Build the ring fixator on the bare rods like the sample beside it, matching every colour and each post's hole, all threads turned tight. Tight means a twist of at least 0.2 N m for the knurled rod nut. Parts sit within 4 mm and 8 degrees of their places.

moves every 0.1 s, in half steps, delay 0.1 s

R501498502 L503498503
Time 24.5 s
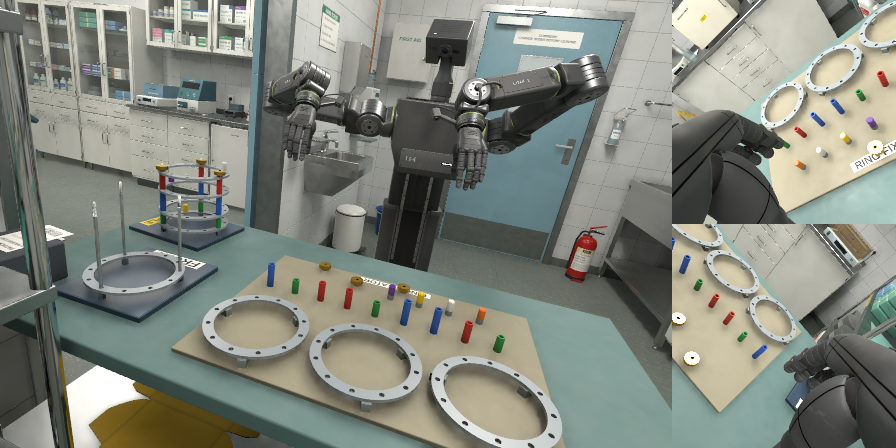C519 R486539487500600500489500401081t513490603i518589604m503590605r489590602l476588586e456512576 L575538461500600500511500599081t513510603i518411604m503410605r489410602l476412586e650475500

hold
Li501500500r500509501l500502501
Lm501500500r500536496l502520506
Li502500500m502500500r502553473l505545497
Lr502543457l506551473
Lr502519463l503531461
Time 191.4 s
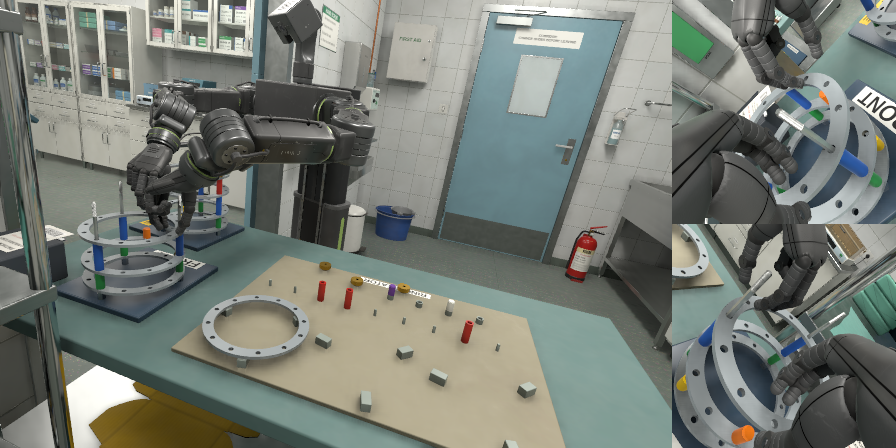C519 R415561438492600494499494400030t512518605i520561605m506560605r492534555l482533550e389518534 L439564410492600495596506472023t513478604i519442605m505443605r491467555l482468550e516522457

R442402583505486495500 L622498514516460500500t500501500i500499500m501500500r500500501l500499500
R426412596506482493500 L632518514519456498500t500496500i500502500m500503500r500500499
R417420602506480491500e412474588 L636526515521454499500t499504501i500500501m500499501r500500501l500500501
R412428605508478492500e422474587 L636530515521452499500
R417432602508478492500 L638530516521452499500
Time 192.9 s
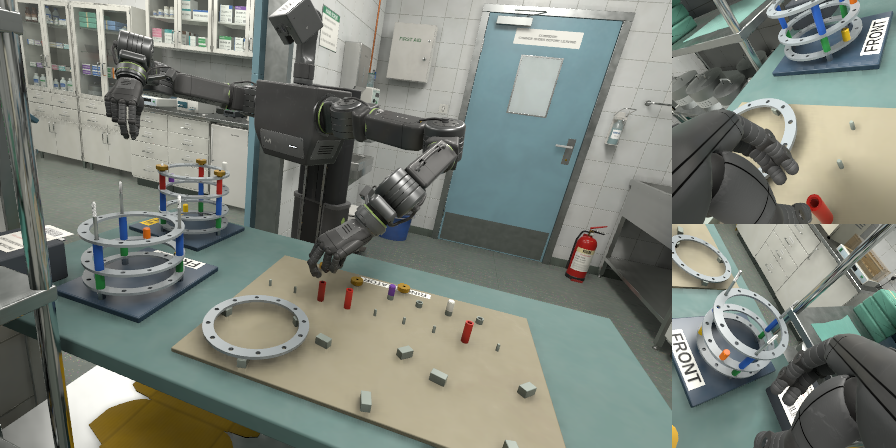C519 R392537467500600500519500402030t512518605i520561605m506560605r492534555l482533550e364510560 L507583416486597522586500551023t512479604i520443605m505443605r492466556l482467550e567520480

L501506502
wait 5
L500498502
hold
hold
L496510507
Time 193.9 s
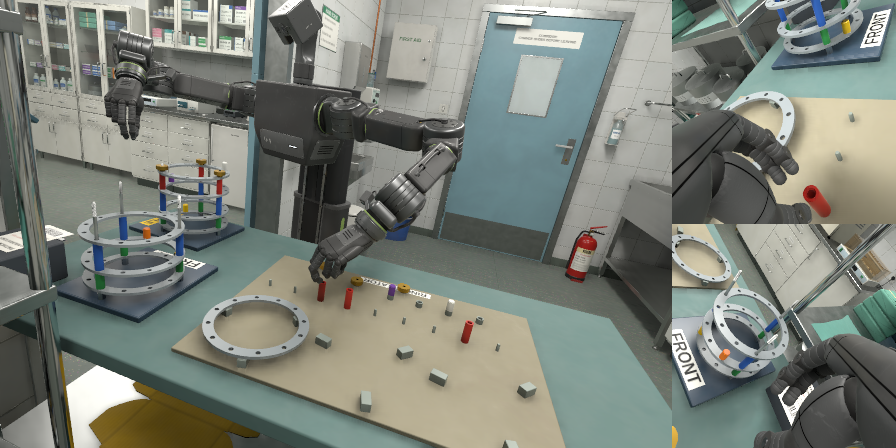C519 R392537467500600500519500402030t512518605i520561605m506560605r492534555l482533550e364510560 L508584416487597522586500552023t512479604i520443605m505443605r492466556l482467550e567520480

L493522513500500502500
L492530515
L495530511
L497522505
L499516504
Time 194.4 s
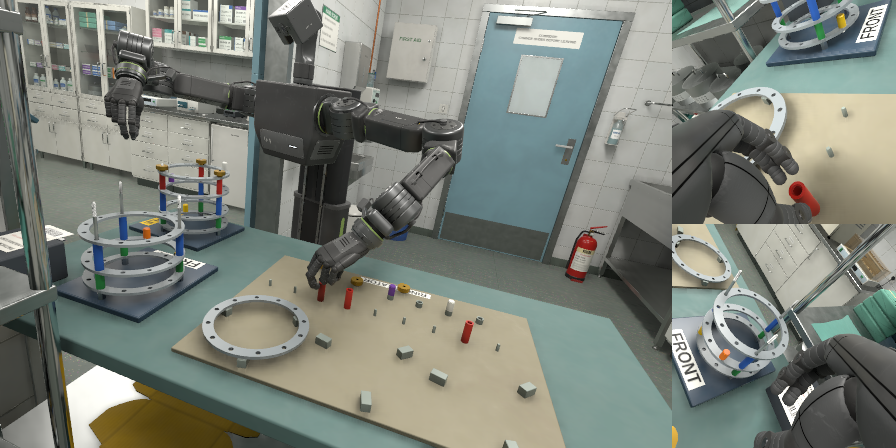C519 R392537467500600500519500402030t512518605i520561605m506560605r492534555l482533550e364510560 L507589418486597522586500552023t512479604i520443605m505443605r492466556l482467550e567521479

hold
hold
hold
Lt500497500i500503500m500503500
Lt500495500i500505500m500505500
L500500502t500495500i500506500m500505500
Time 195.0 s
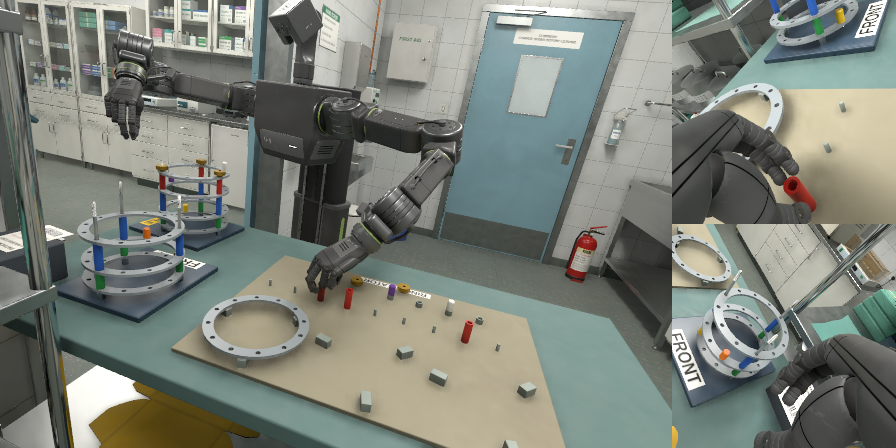C519 R392537467500600500519500402030t512518605i520561605m506560605r492534555l482533550e364510560 L507590418486597522586500552018t512476604i520446606m505446605r492466556l482467550e567521479

Lt500496500i500506500m500505500
Lt500496500m500505500
Lt500499500i500501500m500501500
Lt501495499i500503499m500501499r500500499l501500499
Lt501491497i499505498m500502498r500500497l500500498
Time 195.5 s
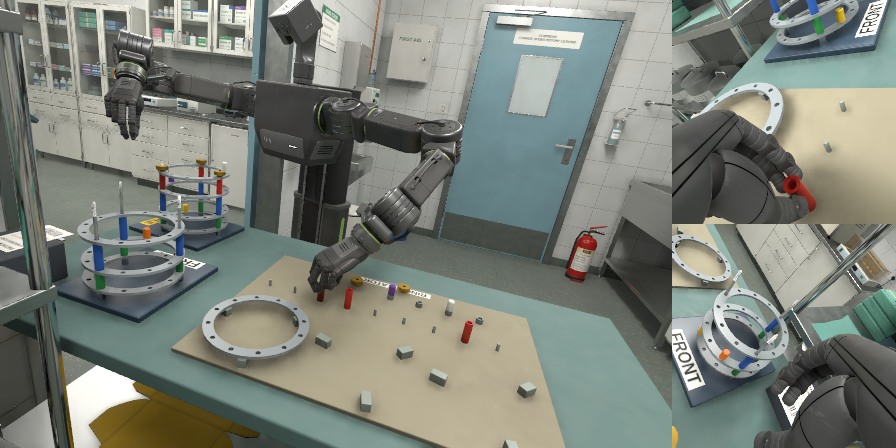C519 R392537467500600500519500402030t512518605i520561605m506560605r492534555l482533550e364510560 L507591418486597522586500552010t512472605i520450606m505451605r492466555l482467550e566521479

Lt501489496i499507497m500504498l501500498
Ll501500498
Lt502491497i499508497m500503499r500500498l501500498
Lt502493498i499508498r500500498l500500498
Lt502495499i499507498m500501500r500500498l500500498
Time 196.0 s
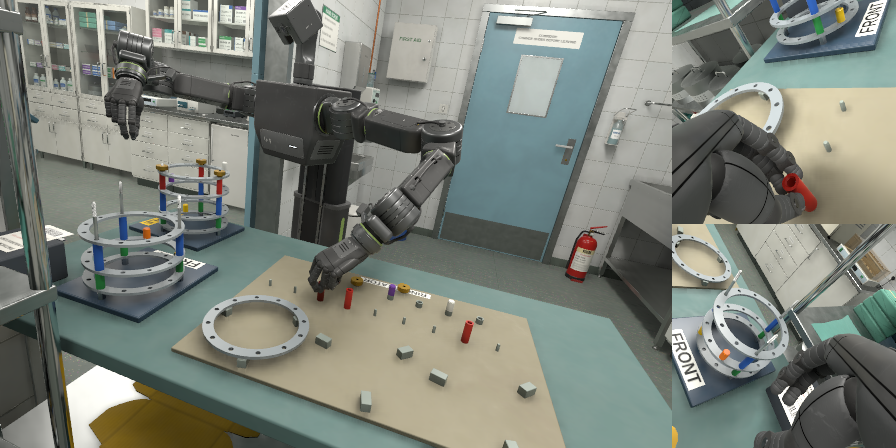C519 R392537467500600500519500402030t512518605i520561605m506560605r492534555l482533550e364510560 L507591418486597522586500552006t512470604i521451605m505453603r492466552l482467547e566521479

Lr500500498l500500498
Li498506498r500500498
Lt502493498r500499498l500499498
hold
L499488504
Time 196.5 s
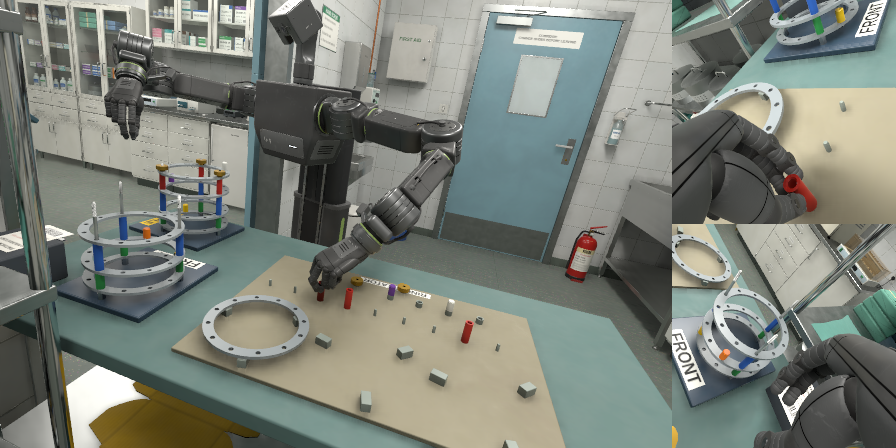C519 R392537467500600500519500402030t512518605i520561605m506560605r492534555l482533550e364510560 L507591418486597522586500552006t512471604i520451606m505454604r492466549l482466544e566521479

L499474504
L491448504r500499499l500499499
L474418506
L446404510
L415410513499500498500
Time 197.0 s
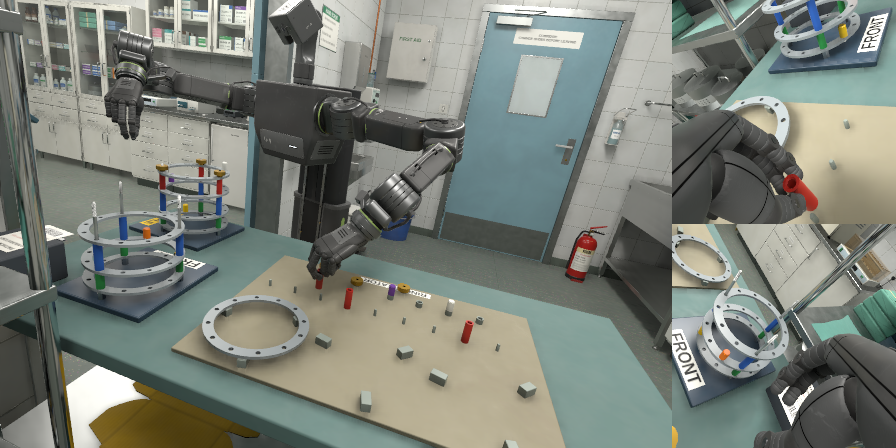C519 R392537467500600500519500402030t512518605i520561605m506560605r492534555l482533550e364510560 L503580418486597522586501552006t512471604i520451606m505454604r492465548l482465543e568520480

L390424516t503492498i498508498r499499499
L375432516497500497500t503490497i498508497m500501499e458504459
L371436517i498509497m500502499e449502453
L368436519496500499500t502489497i498510497e441498452
L368436521496500499500
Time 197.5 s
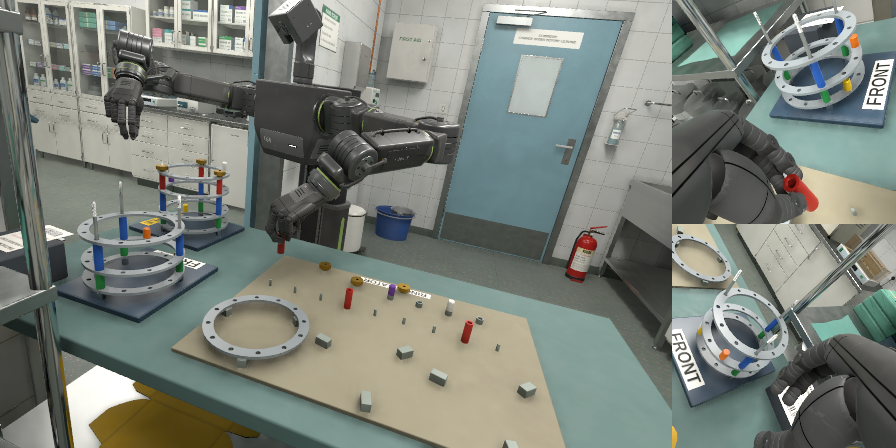C519 R392537467500600500519500402030t512518605i520561605m506560605r492534555l482533550e364509560 L479566421488597521586499552005t513470604i520451606m505454603r491464547l482465543e560520473

L368436521494500499500
L368438521t502492497i499509496m500501500
L368438521496500499500t502495499i499507498m500499501
L368438521496500499500t502495499i499506498r500500501l500501501
Re500502500 L368436521496500499500i499507498e393478457
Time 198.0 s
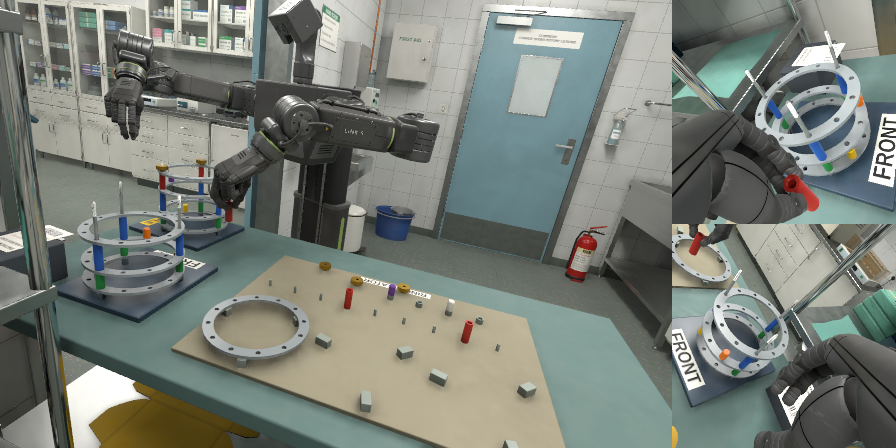C519 R392537467500600500519500402030t512518605i520561605m506560605r492534555l482533550e364509560 L453554424490598518586500551006t513471605i520451606m505454604r491464547l482465543e543519463

L366440520496500499500t502495499i499506498r500501502
L366442520494500499500t502496499i499505498l501500501
L364450522r500501502l501500502
L362454521t502496499m500499500
L362464521496500499500t501497499i499504499r500500502l500501502
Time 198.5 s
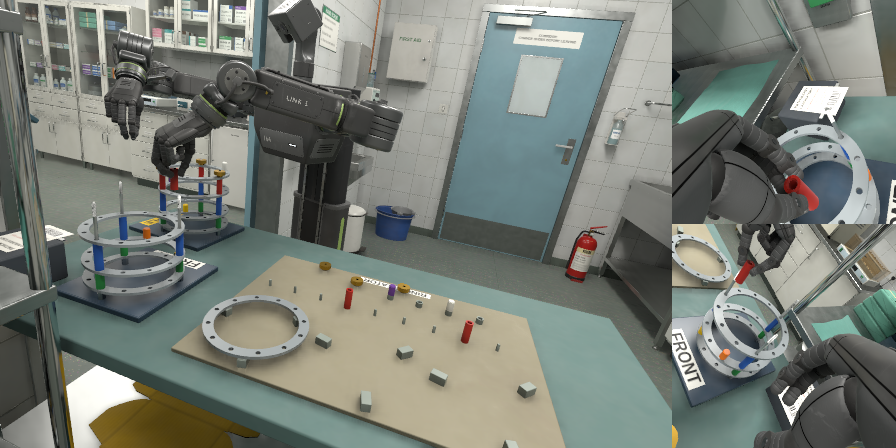C519 R392537467500600500519500402030t512518605i520561605m506560605r492534555l482533550e364509560 L426543427491598516586499551007t513472605i520451606m505453604r491465550l482466545e519514457

L364472522494500499500t501496499e362474503
L384490520t501494498i499505498m500501500
L419508514t501491497i499507497m500502499r500500499l501500499
L455520508r500500498l501499498
Lt502490497i498508497m500503499
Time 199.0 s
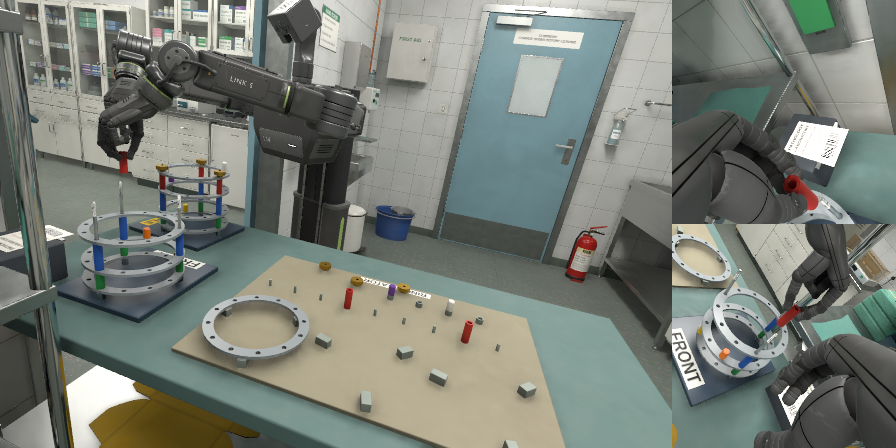C519 R391537467500600500519500402030t512518605i520561605m506560605r492534555l482533550e364509560 L405541430492599514586500551006t512471604i521451606m505454604r491465551l482466546e501511457

Lt503489496i498509497r500499498l500499498
Lr500499498
hold
Lt502490497i497510496r500499498
Ll500500499
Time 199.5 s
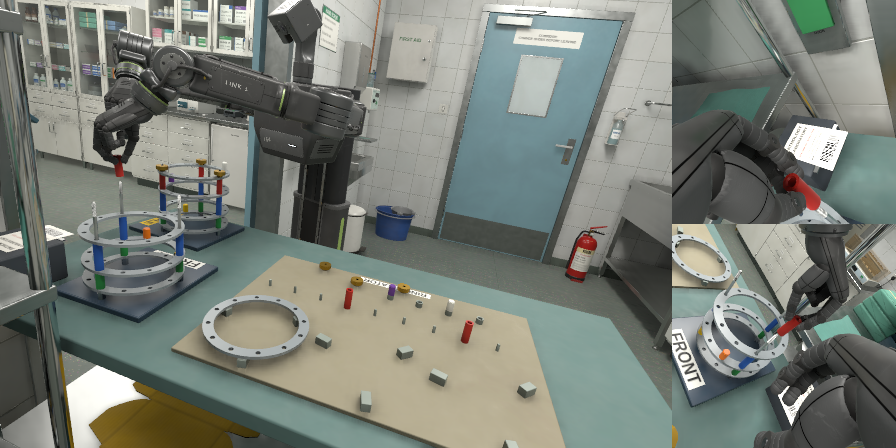C519 R392537467500600500519500402030t512518605i520561605m506560605r492534555l482533550e364509560 L404543430492599514586500551004t513470604i521451606m506455604r491464548l482465543e499512458

hold
L503500503
Lt502493498i499508497m500499500
hold
hold
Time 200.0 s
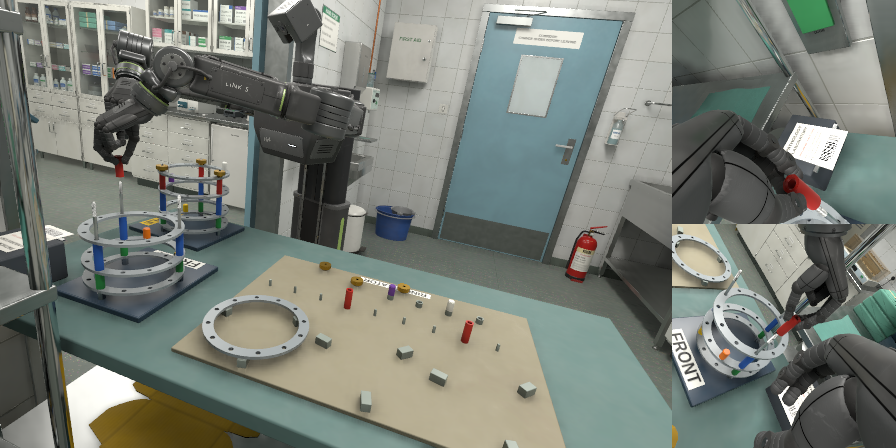C519 R392537467500600500519500402030t512518605i520561605m506560605r492534555l482533550e364509560 L404543430492599514586500551005t512471604i520451605m505455603r491464547l481465543e499512458

L504500501496498501500i498508498r500500501
L506504501493500504500
L506506501493500504500
L503510503
L501514502
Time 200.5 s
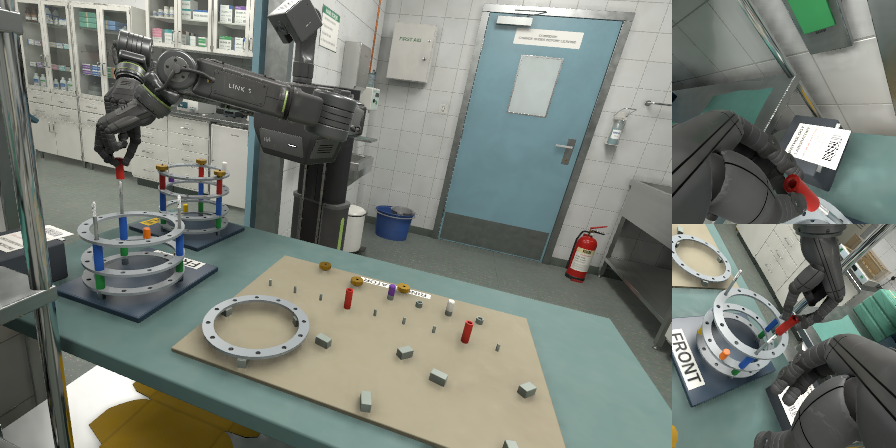C519 R392537467500600500519500402030t512518605i520561605m506560605r492534555l482533550e364509560 L404544429490599511586503551005t512471604i520451606m505455603r492464548l481465543e501513457

L501520502
L501530502
L501538502
L501540502t503494498r500501500l501500501
L501538502
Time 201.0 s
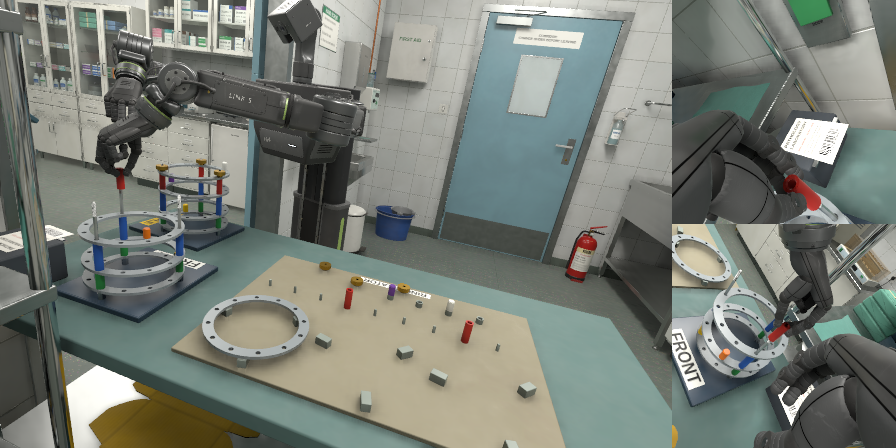C519 R391537467500600500519500402030t512518605i520561605m506560605r492534555l482533550e364509560 L404551429490599510586504551006t513471604i520451606m505455603r492464548l482465543e501516457

L501542504
L501548504t502491498i498508497m500501500
L501546502t502489497i498509496
L501538502m499502500r500499499
L501524502t502490497m499501500l500500499e494508501
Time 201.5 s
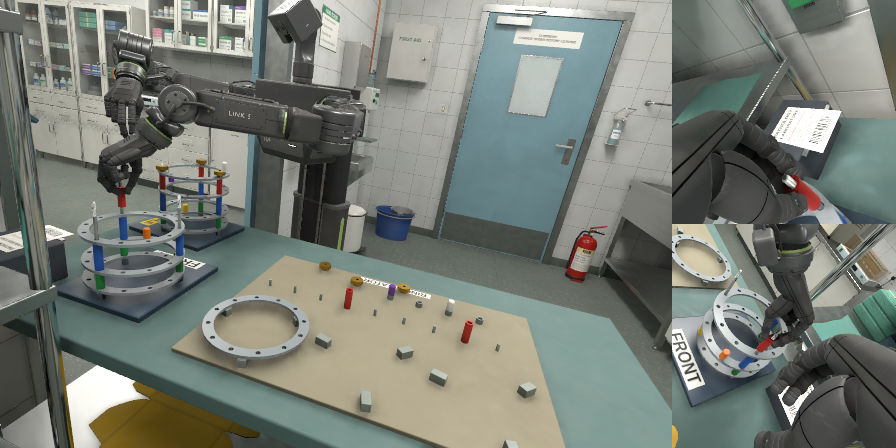C519 R391537467500600500519500402030t512518605i520561605m506560605r492534555l482533550e364509560 L404559429490599510586504551005t513471604i520451606m505455604r492464548l482465543e502519457

L501516502t502491497i499508497e498504501
Lt502492498m500499500e494500501
Lt502494498i499506498
Lt501498500i499502500m501500500
Lt500501500i499499500m500501500
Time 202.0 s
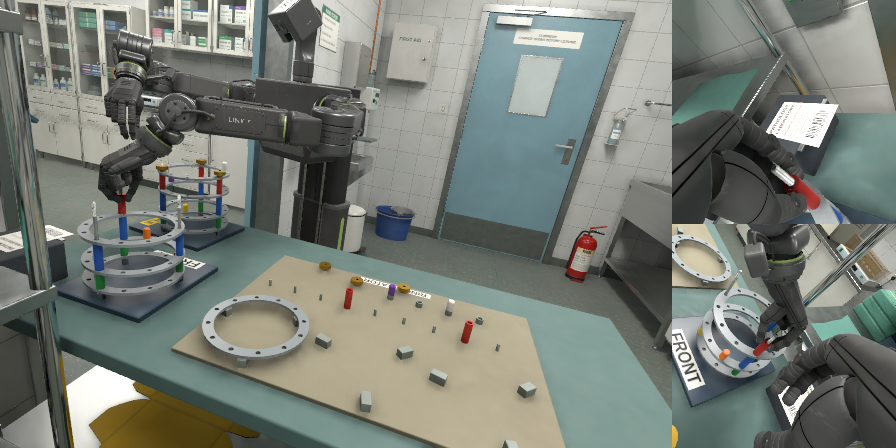C519 R392537467500600500519500402030t512518605i520561605m506560605r492534555l482533550e364509560 L404562429490599510586504551006t513471604i521451606m505455604r492464547l482465542e502520457

Lt500501500i499499500m500499500
Lt500502500i500498500m500498500
Lt500502500i500498500m500497500
Lt500505500i500494500m500492501r500501501l500500501
Lt500505500i500494499m500491501l500501504
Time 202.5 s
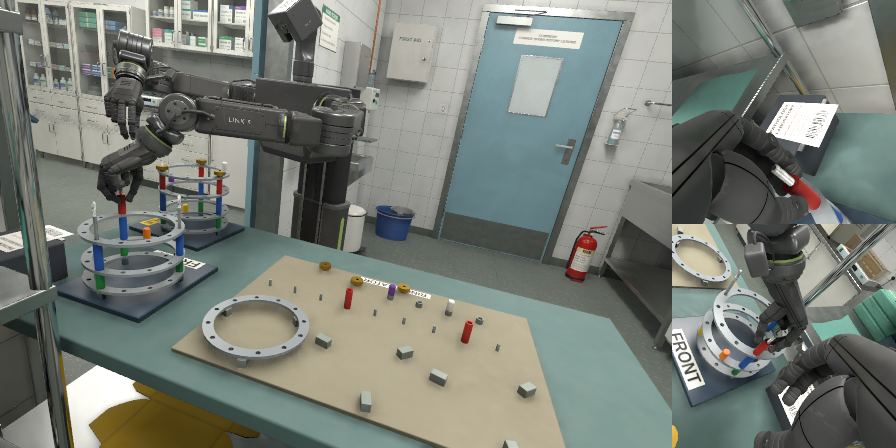C519 R391537467500600500519500402030t512518605i520561605m506560605r492534555l482533550e364509560 L404562429490599510586504551013t512475605i520447606m505451604r492464547l482465543e502520457

Lm500492501r500502505l500501503
Lr500501503l501502503
Lr500502504l501501504
hold
Lm500499500r500501503
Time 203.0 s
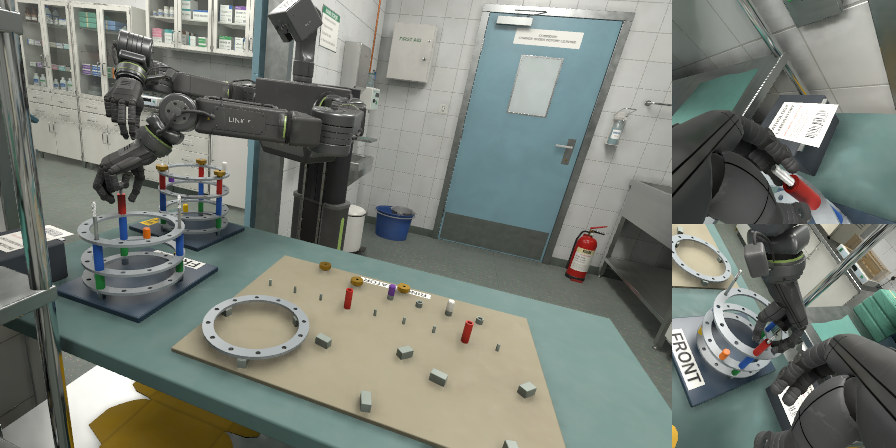C519 R392537467500600500519500402030t512518605i520561605m506560605r492534555l482533550e364509560 L404562429490599510586504551023t512478605i520442605m505444605r492467552l482467548e502520457

Ll500500501
Ll500500501
Lr500499501
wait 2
L505484495
L513468487
L537448474500496500500
L565436468500492500500
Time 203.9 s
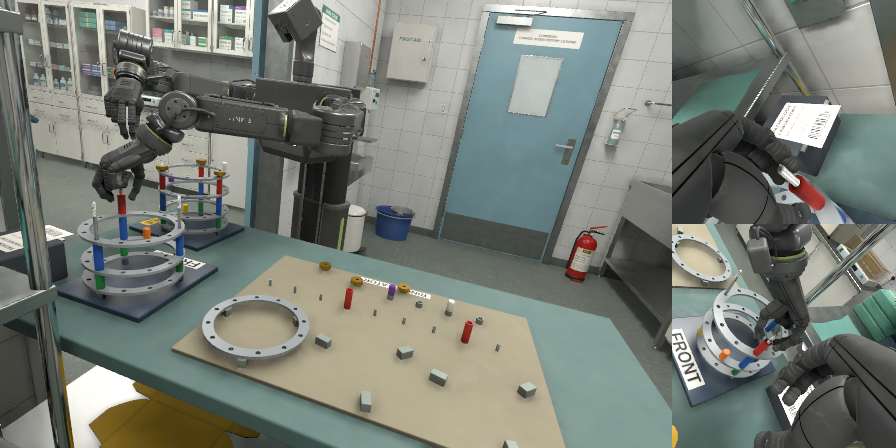C519 R391537467500600500519500402030t512518605i520561605m506560605r492534555l482533550e364509560 L405559428490599510586504551023t512478605i520442605m505443605r492466555l482467550e503519457

L599442470502486500500
L625456476503482503500
L639474483503478503500e624492506
L647484487503476503500e627492517
L648494489504476501500
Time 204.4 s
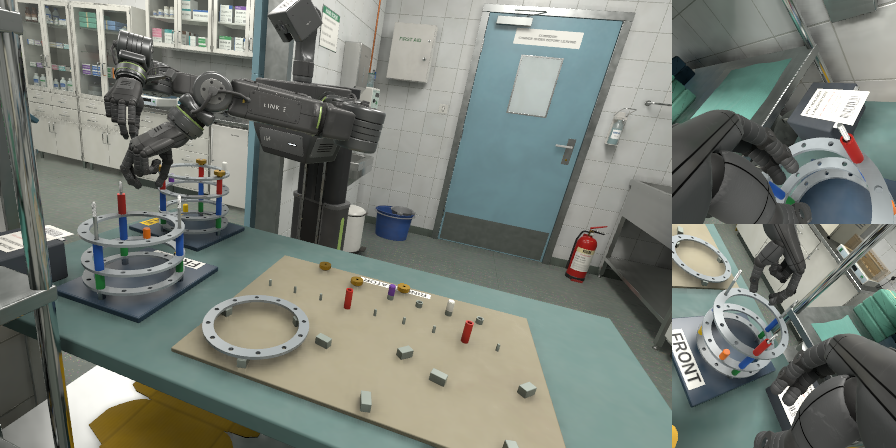C519 R392537467500600500519500402030t512518605i520561605m506560605r492534555l482533550e364509560 L427550422487599510579504561023t512478605i520442605m505443605r492466555l482467550e525516457

L648502491506476501500
L646514491506474501500
L646522491506474501500
L644534490504474501500
L642540490504476501500
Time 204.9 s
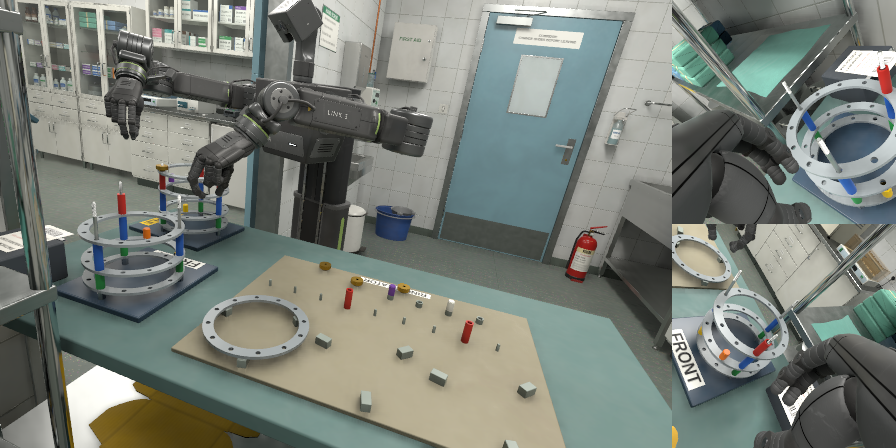C519 R392537467500600500519500402030t512518605i520561605m506560605r492534555l482533550e364509560 L456552419483598510567504574023t512478605i520442605m505443605r492466555l482467550e549517466

L640548491504476501500
L638550491504476501500
L636550490504476501500
L636550490504476501500
L638552491503476503500
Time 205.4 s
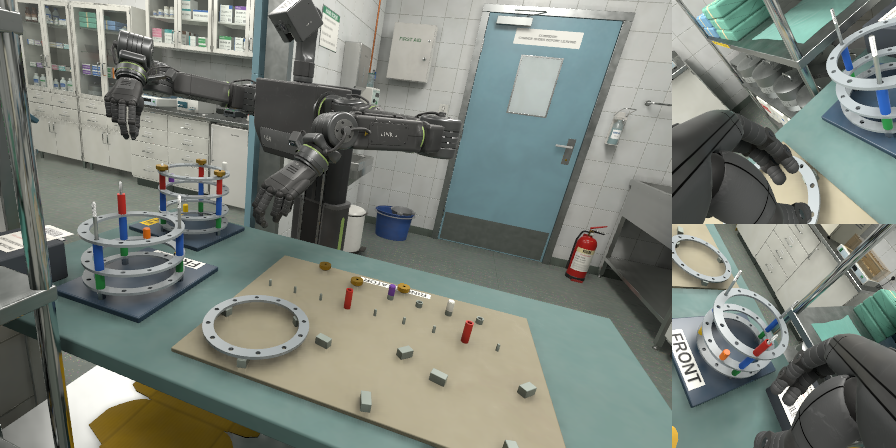C519 R392537467500600500519500402030t512518605i520561605m506560605r492534555l482533550e364509560 L484562417480598510554503584023t512478605i520442605m505443605r492466555l482467550e567517479

L638552491503476503500
L638550491503474503500
L636552490504476501500e540494550
L621558491504478501500
L600564492502482500500
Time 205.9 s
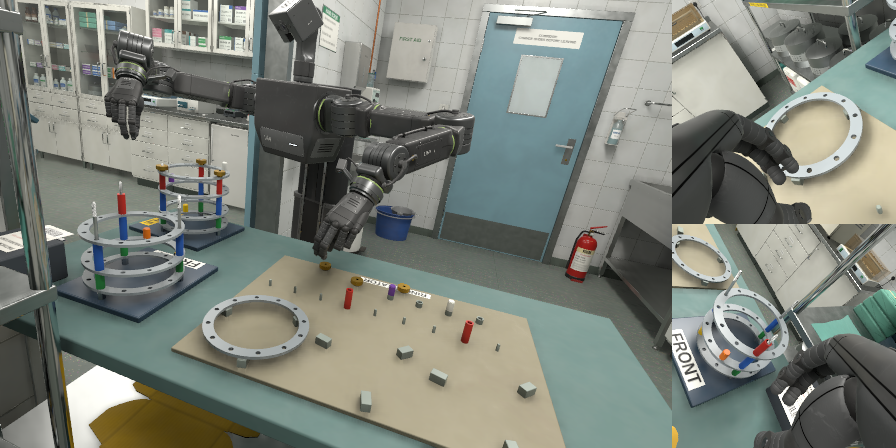C519 R392537467500600500519500402030t512518605i520561605m506560605r492534555l482533550e364509560 L511572414476597509539501592023t512478605i520442605m505443605r492466555l482467550e576515491

L566564497502488500500
L539556501
L516536502
hold
L501506502
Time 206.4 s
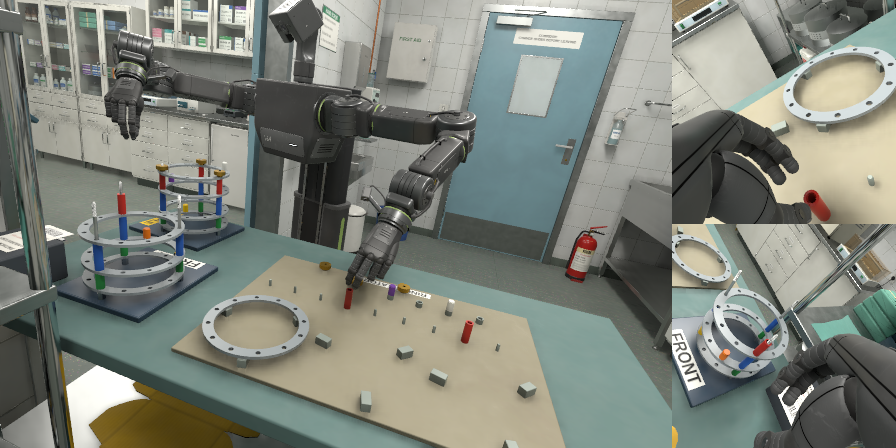C519 R392537467500600500519500402030t512518605i520561605m506560605r492534555l482533550e364509560 L522584413475596508533500595023t512478605i520442605m505443605r492466555l482467550e577515492

hold
hold
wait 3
L497496503
hold
hold
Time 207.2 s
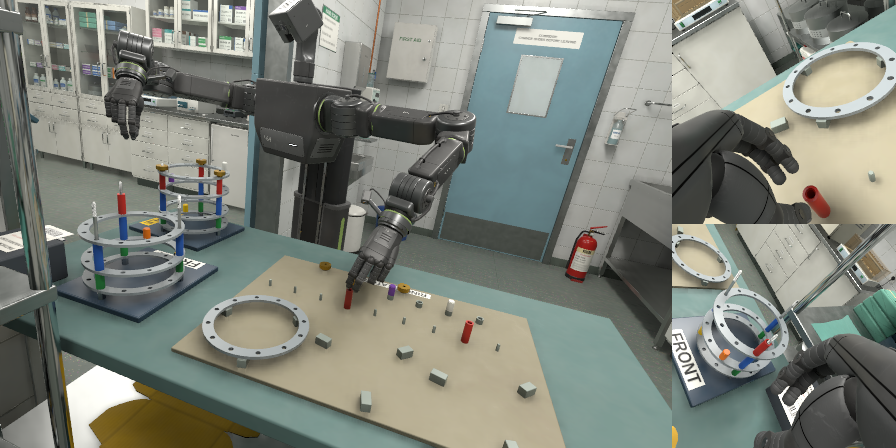C519 R392537467500600500519500402030t512518605i520561605m506560605r492534555l482533550e364509560 L522584413475597508533500595023t512478605i520442605m505443605r492466555l482467550e577515492

hold
L492510506
L486522507
L486530507
L491530504
L497524503498498500500
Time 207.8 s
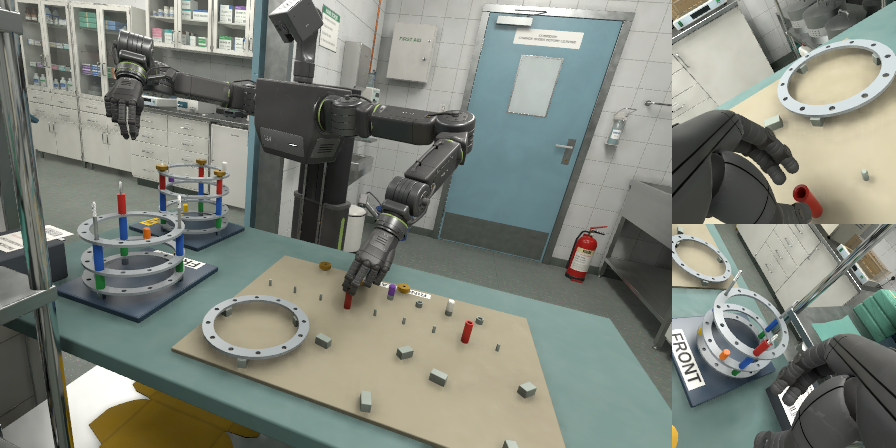C519 R392537467500600500519500402030t512518605i520561605m506560605r492534555l482533550e364509560 L520587414475597508533500595023t512478605i520442605m505443605r492466555l482467550e576516490

L499516504
L499508504
L499502504500500500500
hold
Lt500497500i500502500m500502500
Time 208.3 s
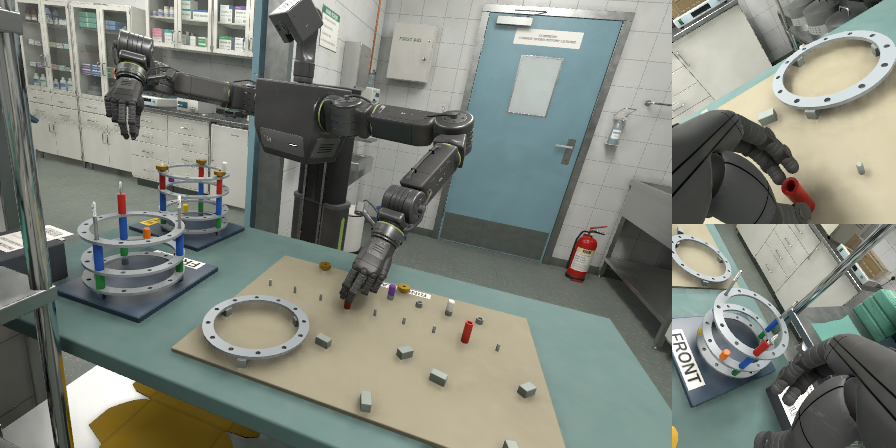C519 R392537467500600500519500402030t512518605i520561605m506560605r492534555l482533550e364509560 L520590414476597508532500595023t512478605i520442605m505443605r492466555l482467550e575516489

L500498502t500495500i500508500m500504500
Lt500495500i500504500m500504500
Lt500495500i500505500m500504500
Lt500495500i500504500m500504500
Lm500504500
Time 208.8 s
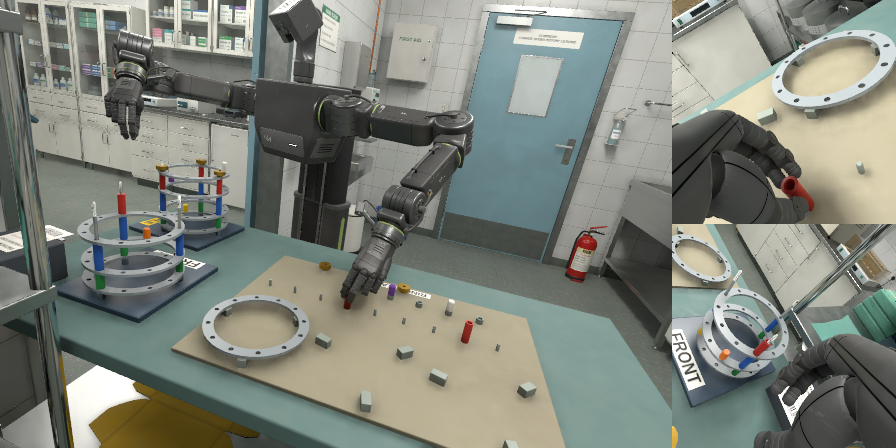C519 R392537467500600500519500402030t512518605i520561605m506560605r492534555l482533550e364509560 L520591414475597508532500595013t512473605i520448605m505447605r492466555l482467550e575516489

Lt500497499i499501500m500500499
Lt501493498i499502499m500501499r500500499l500500499
Lt502489496i499504498m500503498r500500497l501500498
Li499505498
Lt501489497i499507498m500504499r500500498l501500498
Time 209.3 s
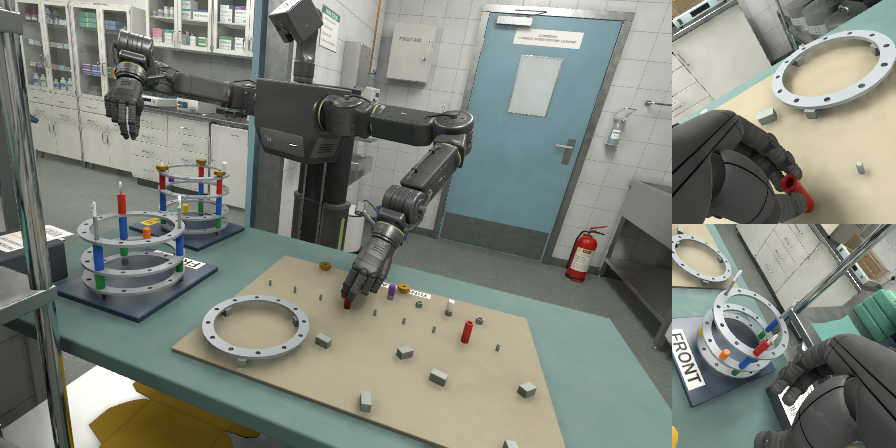C519 R392537467500600500519500402030t512518605i520561605m506560605r492534555l482533550e364509560 L520591414475597508532500595007t513470604i520449605m505450604r492466553l482467549e575516489

Lt501490497r500500498l500500498
Lr500500498l500500498
Lt501494498i499506498m500502499r500500498l500500498
Lr500500498l500500498
Lr500499498
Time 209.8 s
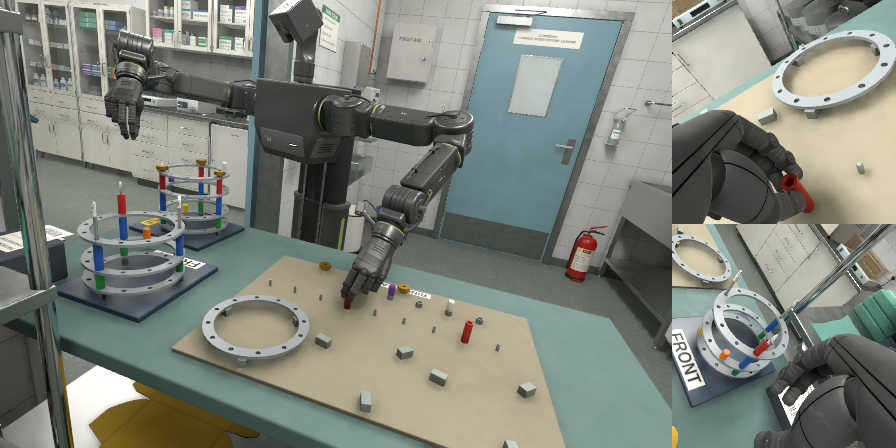C519 R392537467500600500519500402030t512518605i520561605m506560605r492534555l482533550e364509560 L520591414475597508532500595007t512470604i520450605m505451604r492466550l483467546e575516489

Ll500499499
hold
hold
L499482504i499505499m500501500r499499499l500499499
L495460503
L478430499
